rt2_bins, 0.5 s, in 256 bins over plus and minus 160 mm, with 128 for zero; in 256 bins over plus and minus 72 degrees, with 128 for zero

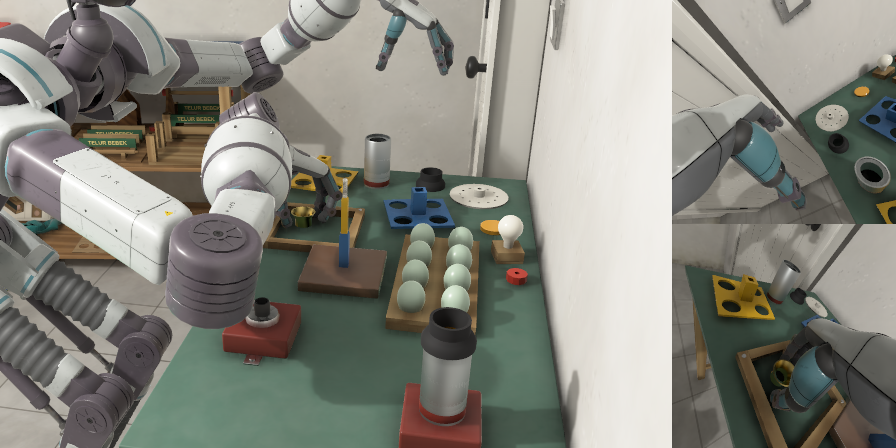R 520 113 23, 0 0 -100, 77 64 0, 52, tips 22 22 153, 30 94 155, 6 95 154. L 699 470 249, 0 0 -100, -100 0 0, 119, tips 22 14 152, 30 -130 154, 6 -130 154. Camera 812 -1173 660, -15 88 -45, 98 18 1

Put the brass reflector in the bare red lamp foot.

0 125 133 128 128 128 128 172 128 131 128 128 122 128 128 122 128 128 128 128 128 128 128 0 128 128 128 128 128 128 128 128 128
